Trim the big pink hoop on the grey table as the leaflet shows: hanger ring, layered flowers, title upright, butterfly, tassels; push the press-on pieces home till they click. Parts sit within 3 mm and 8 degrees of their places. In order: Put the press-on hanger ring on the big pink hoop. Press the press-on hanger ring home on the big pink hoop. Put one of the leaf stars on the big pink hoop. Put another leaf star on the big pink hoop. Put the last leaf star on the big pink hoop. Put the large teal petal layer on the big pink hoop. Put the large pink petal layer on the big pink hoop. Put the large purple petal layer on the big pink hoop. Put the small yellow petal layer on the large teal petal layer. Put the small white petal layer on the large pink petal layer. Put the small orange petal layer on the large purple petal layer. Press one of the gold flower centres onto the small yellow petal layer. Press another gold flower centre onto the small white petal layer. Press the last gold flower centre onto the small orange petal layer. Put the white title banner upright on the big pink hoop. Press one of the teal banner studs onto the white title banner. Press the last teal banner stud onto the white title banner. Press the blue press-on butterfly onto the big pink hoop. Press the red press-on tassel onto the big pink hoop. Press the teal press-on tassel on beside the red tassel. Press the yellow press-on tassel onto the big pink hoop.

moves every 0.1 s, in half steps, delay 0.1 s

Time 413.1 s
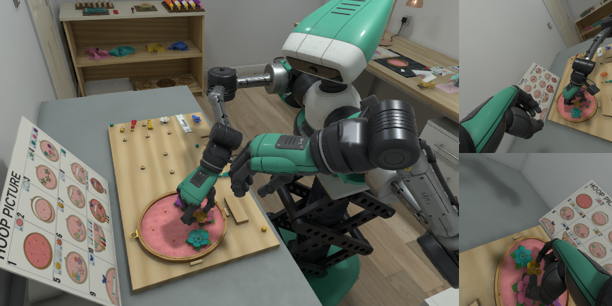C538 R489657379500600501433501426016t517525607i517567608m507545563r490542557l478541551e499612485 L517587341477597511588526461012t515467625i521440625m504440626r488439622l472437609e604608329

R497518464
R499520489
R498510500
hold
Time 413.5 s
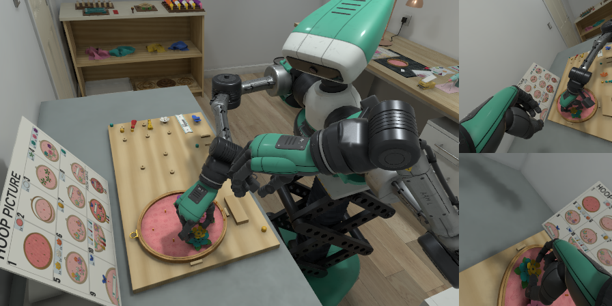C538 R489660372500600500432500427016t517525607i517567608m507545563r490542557l478541551e504614476 L517587342477597511588526461012t515467625i521440625m504440626r488439622l472437609e604608329

hold
R500500500500502500500
hold
hold
hold
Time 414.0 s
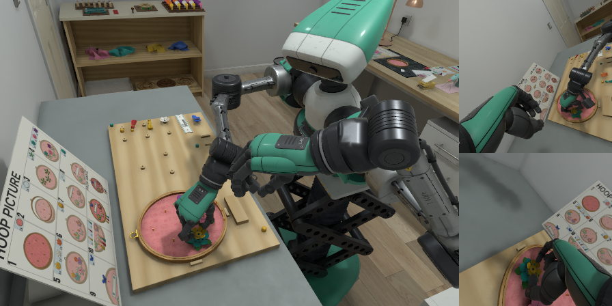C538 R489660372500600500432500427016t517525607i517567608m507545563r490542557l478541551e504614476 L517587341476597511588526461012t515467625i521440625m504440626r488439622l472437609e604608329

R498506501
R498514501
R500520500
R500520500
R500512500
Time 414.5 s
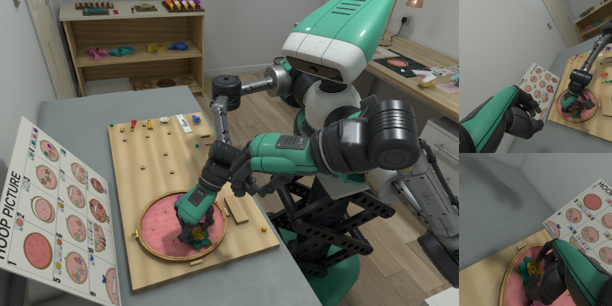C538 R489663372500600500432500427016t517525607i517567608m507545563r490542557l478541551e504615476 L517587342476597511588526461012t515467625i521440625m504440626r488439622l472437609e604608329

hold
hold
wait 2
R500500500t499502499i501496498
R500502500t500501500i500499500
